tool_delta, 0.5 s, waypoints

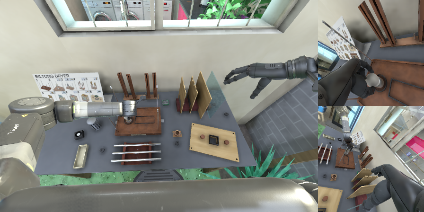R 331 338 331, -17 98 12, -82 -21 53, 96, tips 15 -12 123, 21 106 124, 4 106 125, -13 107 122, -28 104 102. L -204 625 377, 0 100 0, 73 0 -68, 20, tips 6 -23 124, 22 -71 126, 6 -45 70, -10 -42 62, -22 -41 56. Base. Head -2 54. Camera 712, 0 81 59, 100 0 0

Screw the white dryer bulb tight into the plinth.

R500500500t500500500r500500500 L499500500500500500481t488495500i512505500m500500500r500500500l500500500 B500500500 E500500
